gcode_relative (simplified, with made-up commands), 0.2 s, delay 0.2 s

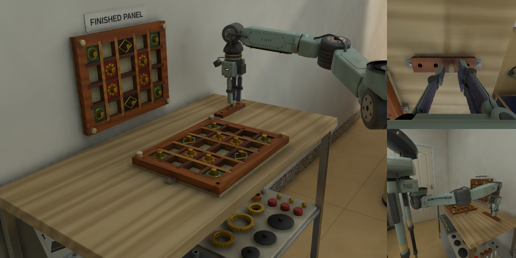R 826 -215 51, 0 0 -100, -1 -100 0, 29. Base. Camera 7 1084 548, 57 -73 -38, -79 -61 -3

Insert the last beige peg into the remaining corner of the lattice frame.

G91 G1 X0.4 Y-0.3 Z-0.1 A-0.3 B-0.4 C0.0 S28.7
